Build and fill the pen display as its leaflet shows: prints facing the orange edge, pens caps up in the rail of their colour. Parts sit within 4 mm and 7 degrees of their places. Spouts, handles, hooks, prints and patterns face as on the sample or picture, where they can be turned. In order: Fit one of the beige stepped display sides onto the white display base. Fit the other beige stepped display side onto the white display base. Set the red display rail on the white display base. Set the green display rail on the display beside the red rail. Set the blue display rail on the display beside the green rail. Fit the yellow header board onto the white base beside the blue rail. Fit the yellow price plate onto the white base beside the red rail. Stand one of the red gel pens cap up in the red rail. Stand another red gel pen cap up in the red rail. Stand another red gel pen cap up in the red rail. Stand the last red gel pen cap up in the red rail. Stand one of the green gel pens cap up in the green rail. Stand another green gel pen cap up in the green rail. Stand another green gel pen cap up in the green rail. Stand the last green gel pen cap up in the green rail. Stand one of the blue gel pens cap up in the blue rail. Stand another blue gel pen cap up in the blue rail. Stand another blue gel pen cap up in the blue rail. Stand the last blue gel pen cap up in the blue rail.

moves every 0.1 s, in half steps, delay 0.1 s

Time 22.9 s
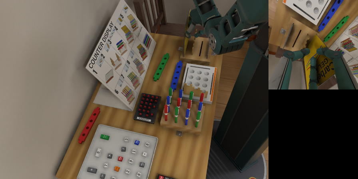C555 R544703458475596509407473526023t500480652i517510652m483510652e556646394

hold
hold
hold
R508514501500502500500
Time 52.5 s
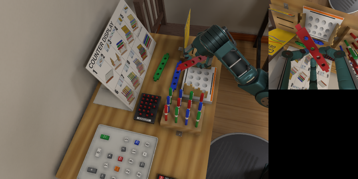C555 R540691411476594524447508416030t500478651i523513652m482511650e592677359

R498502502
R502506500498494498500
R510510499496486496500
R516518502493476491500
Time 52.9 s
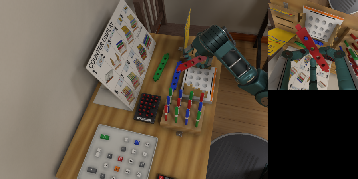C555 R540692411476595522449507414030t500478651i523513652m482511650e592677359

R520526504491466487500
R522532502490460485500
R522534502490458483500
R524534503490456483500
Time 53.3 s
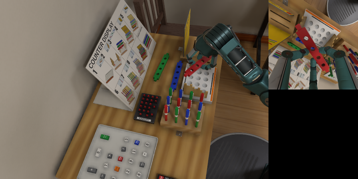C555 R544697411481598510472505404030t500478651i523513652m482511650e596677357

R524534503488456483500
R524534503488456483500
R522534502490458483500
R520532502491462487500
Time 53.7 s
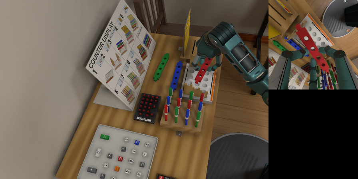C555 R550704412493600498504498400030t500478651i523513652m482511650e598677357

R518532500491468489500
R512532499495480491500
R506530501498490496500
R502520500
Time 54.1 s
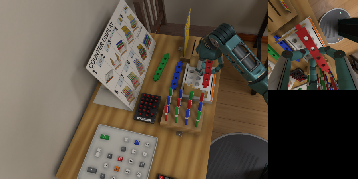C555 R553711412501600492522492403030t500478651i523513652m482511650e599677356

hold
R500500500500500500500
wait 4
R496506500500500498500
R494510499502500496500
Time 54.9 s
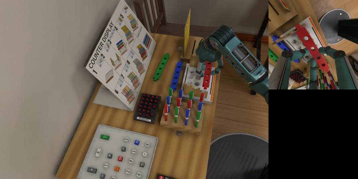C555 R553713412501600492523492403030t500478651i523513652m482511650e600677355

R496512500502500496500
R498512500
R500512500
R500512500
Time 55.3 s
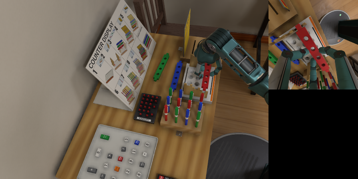C555 R552716412503600493523492403030t500478651i523513652m482511650e600677355

R502508504
R501504506
R501504506504500498500
R500506502510500497500t500505498
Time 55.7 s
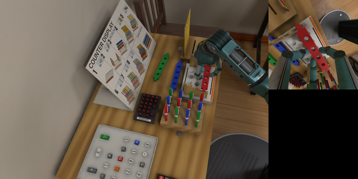C555 R552717412503600493523492403029t500479651i523514652m482511650e600677355

R500508500512500497500
R500508498512500497500
R498508496
R497506494500500500500
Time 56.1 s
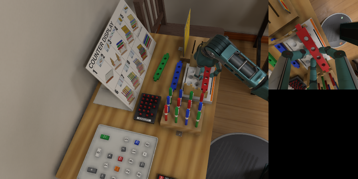C555 R553718412505600500523499403029t500479651i524514652m482510650e602677353

R498508496
R498510498
R498514498
R498516496
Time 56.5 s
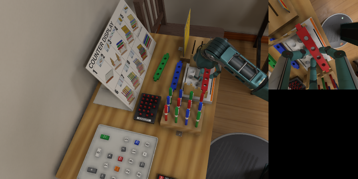C555 R552720412505600501523499403029t500480650i524514652m483510650e602677353

hold
R500508498
hold
hold
hold
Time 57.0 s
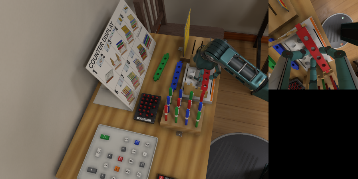C555 R552721412505600501523499403028t500480650i524514652m483510649e602677353

Rt500503499i486492495m506497498
R500506498t500497500i493496497m499500500
Rt500491502i501500500m492505503
R500504498t500489502i503502500m490506503
R498490498t500490502i504502501m489506503
R498472500t500496501
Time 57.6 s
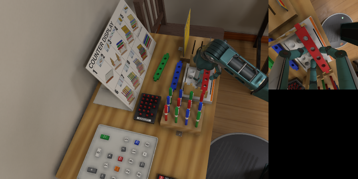C555 R552721411506600500523499403042t500470652i526515652m476514652e603678353

R496460500i501501500m498501500
R490460501
R467474507500502500500
R444494512498504500500
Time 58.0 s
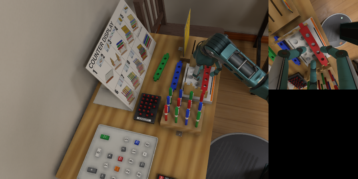C555 R549714412505600501523499403047t500468653i528516652m472516653e599677356

R422506518498506500500
R409510525500506500500
R404512536500506502500
R407512544500508502500
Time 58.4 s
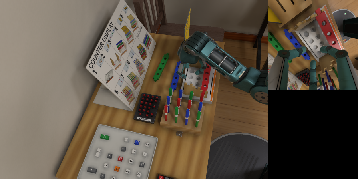C555 R534715416505600500519499402047t500468653i528516652m472516652e589676362

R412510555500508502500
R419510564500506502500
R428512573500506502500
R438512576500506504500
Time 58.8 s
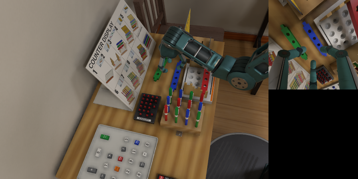C555 R515718430505600498513498401047t500468653i528516652m472516652e568668376

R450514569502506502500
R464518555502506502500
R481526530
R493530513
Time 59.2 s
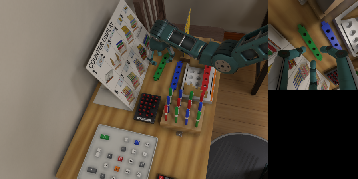C555 R507722442504600498510498400047t500468653i528516652m472516652e559660385

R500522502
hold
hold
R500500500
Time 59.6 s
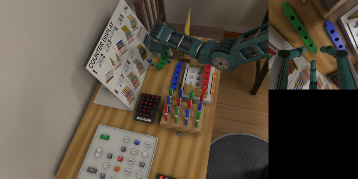C555 R507724442503600499510498400047t500468653i528516652m472516652e559660386

R500500502
R504502515
R509506529
R515510548
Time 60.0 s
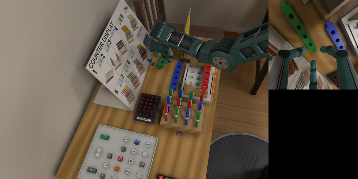C555 R507725444503600499510499400047t500468653i528516652m472516652e559659386

R520512558
R518510556500498500500
R512508539
R506504521
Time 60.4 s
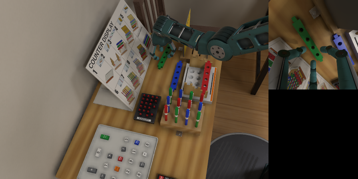C555 R511727455503600498511498401047t500468653i528516652m472516652e558654394

hold
hold
hold
R503508508
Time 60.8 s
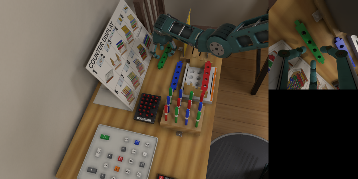C555 R511727456503600499511498401047t500468653i528516652m472516652e558654395

R506516517
R506522521
R504524517
R501526510
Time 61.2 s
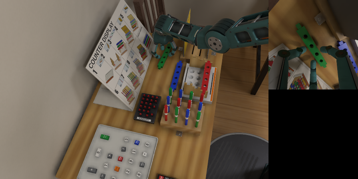C555 R512731459503600499511498401047t500468653i528516652m472516652e556651398

R500522502
R500512498
hold
hold
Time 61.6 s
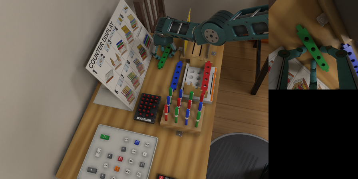C555 R512734460503600499511499401047t500469653i528516652m473516652e554645402

Rt500505500i495497500m504498500
Ri491495500m508495500
R502504498t500505500i496498500m505497500
Rt500505500i495497500m504498500
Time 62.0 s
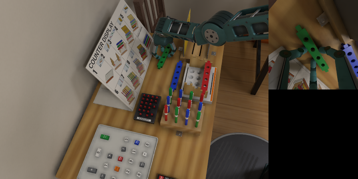C555 R512734460503600499511499401038t500472653i523513653m476514652e554646401

Rt500503500i498499500m501500500
Rt500505498i493496497m506497498
Rt500508496i488493494m511494495
R502502496t500511495i484491492m514492493
R502490496m513493494
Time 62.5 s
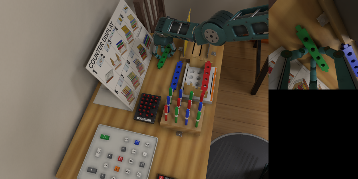C555 R512734460503600499511499401033t500476652i522513652m479512651e554645402

R500474498i485491493
R500458500
R500448500
R500444500
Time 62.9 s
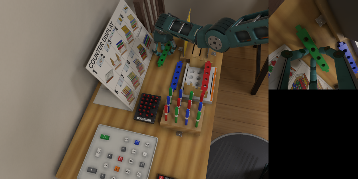C555 R512728460503600499511499401031t500477651i523513653m481511651e557650399

R498444496
R498454484
R496464465498500500500
R492474439496498500500
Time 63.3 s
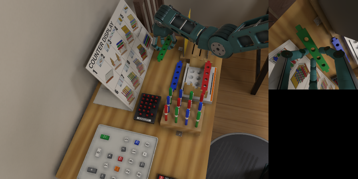C555 R512717457503600499511498401031t500478651i523513653m481511651e559656394

R491478415496496500500
R495480399496494500500
R503478396496494500500
R521474402494494499500
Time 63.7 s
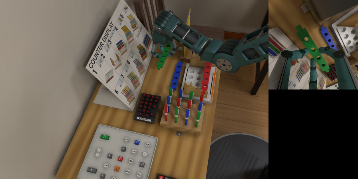C555 R511712437503600497514496401031t500478651i523513653m481511651e564664382

R540472410494492499500
R563472422494492499500
R581474436494494499500
R593476456494494497500
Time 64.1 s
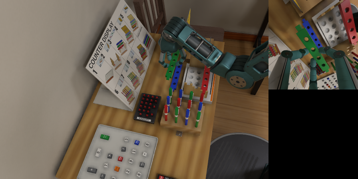C555 R520707422503600494519494402031t500478651i523513653m481511651e571670374

R598478470494494497500
R592482482
R580488486496496500500
R553504490
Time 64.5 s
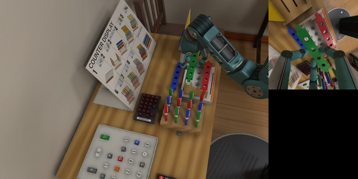C555 R539703415504600491522491403031t500478651i523513653m481511651e584675367

R529522495
R510534499
R502534500
R500522500
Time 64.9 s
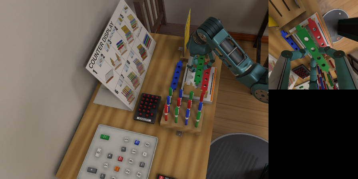C555 R545707414504599490523490403031t500478651i523513653m481511651e590676363

hold
hold
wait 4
R500504500
R500508498
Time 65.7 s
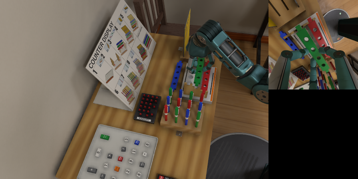C555 R545709414504599490523490403031t500478651i523513653m481511651e591677362

R500512498
R500512500
R500512500
R500512500
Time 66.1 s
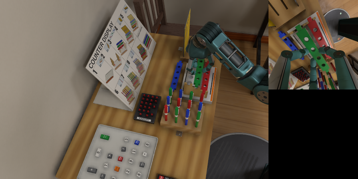C555 R545711414504599490523490403031t500478651i523513653m481511651e592677362

R501508506
R505504513
R503504512504500498500
R501506506510500497500
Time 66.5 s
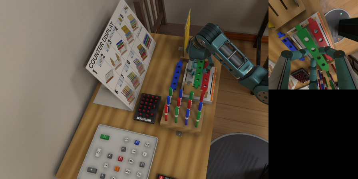C555 R545713415504599490523490403030t500479650i523513653m481511651e592677362

R500508500512500497500
R500508498512500497500
R499506494
R497506492500500500500
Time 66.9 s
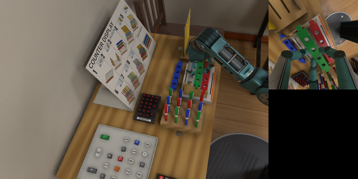C555 R545714415506600498523497403029t500479650i523514653m482510650e594677360

R497510492
R499514494
R498516496t500505498m508495497
R500514498
